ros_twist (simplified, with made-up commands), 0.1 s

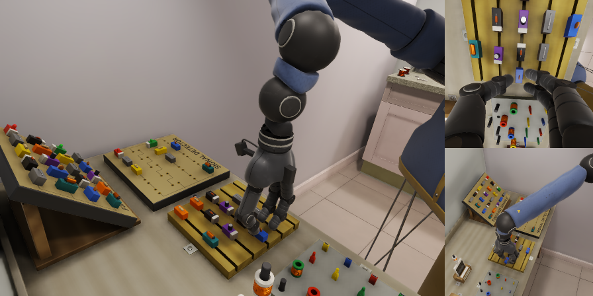R 597 190 845, 0 0 -100, -69 -73 0, 21, tips 0 -22 176, 15 21 178, -15 21 178. Base. Camera 667 663 1261, 4 -88 -47, -99 -8 7

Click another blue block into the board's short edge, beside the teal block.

twist: {linear: {x: -0.001, y: -0.001, z: -0.051}, angular: {x: 0.02, y: 0.00, z: -0.03}}
gripper: {position: 0.021}
thumb: {thumb_x: 0.000, thumb_y: 0.000, thumb_z: 0.000}
index: {index_x: 0.000, index_y: 0.000, index_z: 0.000}
middle: {middle_x: 0.000, middle_y: 0.000, middle_z: 0.000}
cmd_vel: {linear: {x: 0.000, y: 0.000}, angular: {z: 0.00}}
